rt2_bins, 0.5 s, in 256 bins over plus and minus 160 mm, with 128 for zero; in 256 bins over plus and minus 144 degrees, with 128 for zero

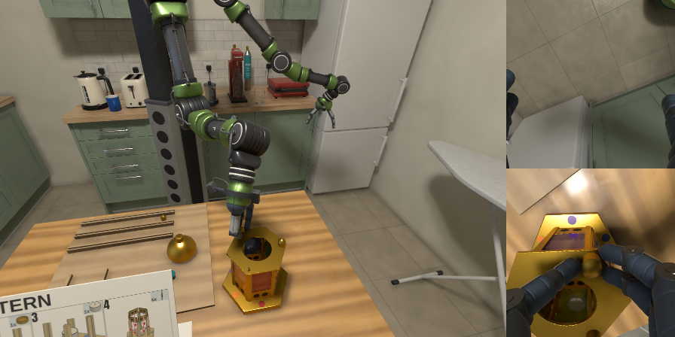R 441 -564 1021, -1 1 -100, -5 100 1, 17, tips 0 -18 145, 12 17 146, -12 17 147. L 567 399 953, 0 0 -100, -100 0 0, 126, tips 0 75 145, 12 -74 147, -12 -74 147. Base. Camera 601 -964 1484, -26 80 -54, 95 31 1

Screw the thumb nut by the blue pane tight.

0 128 128 128 128 128 129 255 128 135 124 128 123 125 128 122 125 128 128 128 128 128 128 0 128 128 128 128 128 128 128 128 128 128 128 128
